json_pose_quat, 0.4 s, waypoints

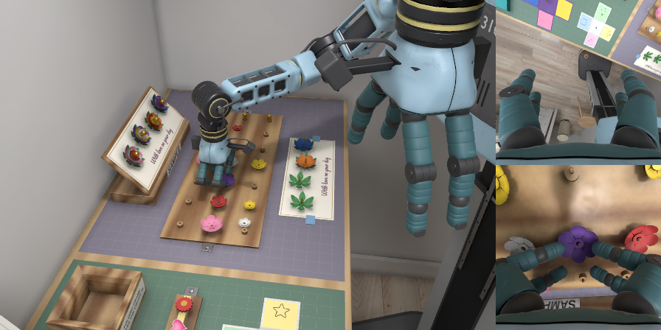R 449 -309 7, 0 0 -100, 43 90 0, 30, tips 19 -23 109, 19 23 109, -19 23 109, -19 -23 109. L 329 220 440, 0 0 -100, 0 -100 0, 112, tips 19 66 131, 19 -66 131, -19 -66 131, -19 66 131. Base. Camera 534 523 715, -15 -77 -62, -98 20 -2
{"right": {"position": [0.449, -0.309, 0.007], "rotation": [0.001, 0.223, 0.975, -0.001], "gripper": 0.030, "thumb": [0.019, -0.023, 0.109], "index": [0.019, 0.023, 0.109], "middle": [-0.019, 0.023, 0.109], "ring": [-0.019, -0.023, 0.109]}, "left": {"position": [0.329, 0.220, 0.440], "rotation": [0.000, -1.000, 0.000, 0.001], "gripper": 0.112, "thumb": [0.019, 0.066, 0.131], "index": [0.019, -0.066, 0.131], "middle": [-0.019, -0.066, 0.131], "ring": [-0.019, 0.066, 0.131]}, "base": [0.000, 0.000, 0.000]}

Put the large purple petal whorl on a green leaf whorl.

{"right": {"position": [0.448, -0.309, 0.024], "rotation": [0.002, 0.223, 0.975, -0.001], "gripper": 0.014, "thumb": [0.019, -0.018, 0.108], "index": [0.019, 0.018, 0.107], "middle": [-0.019, 0.017, 0.107], "ring": [-0.019, -0.018, 0.107]}, "left": {"position": [0.330, 0.220, 0.440], "rotation": [0.001, -1.000, 0.000, 0.000]}}
